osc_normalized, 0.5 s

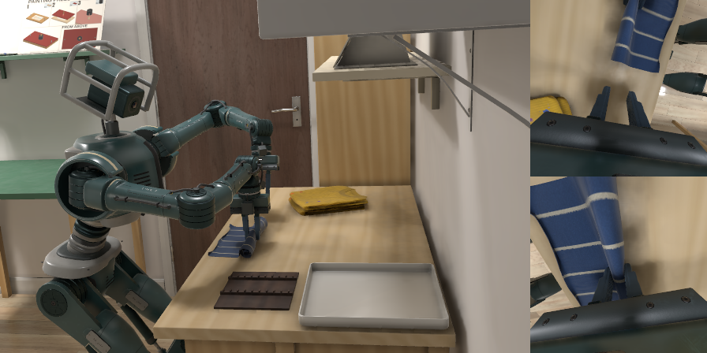R 420 10 21, 1 1 -100, 100 2 1, 20. L 416 200 95, -1 -26 -96, -100 0 1, 30. Base. Camera 775 -1588 591, -18 95 -24, 98 17 -6

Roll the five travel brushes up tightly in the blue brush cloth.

[-0.001, -0.004, 0.047, -0.009, 0.003, 0.000, 0.72, 0.000, 0.000, 0.000, 0.000, 0.000, 0.000, 0.46, 0.000, 0.000, 0.000]
